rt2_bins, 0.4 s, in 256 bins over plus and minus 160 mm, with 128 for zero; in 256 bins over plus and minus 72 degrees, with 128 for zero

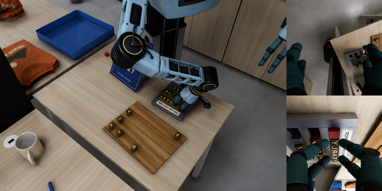R 315 -178 65, -39 -16 -91, 38 -92 -1, 17, tips 18 -17 131, 19 16 131, -19 16 131, -19 -15 131. L 511 38 361, 0 0 -100, 0 -100 0, 112, tips 19 66 131, 19 -66 131, -19 -66 131, -19 66 131. Base. Camera 811 -626 836, -59 32 -75, 47 88 0

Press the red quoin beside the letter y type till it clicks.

0 128 128 128 128 128 128 237 128 132 128 128 124 128 128 124 128 128 132 128 128 128 128 128 128 128 0 128 128 128 128 128 128 128 128 128 128 128 128 128 128 128
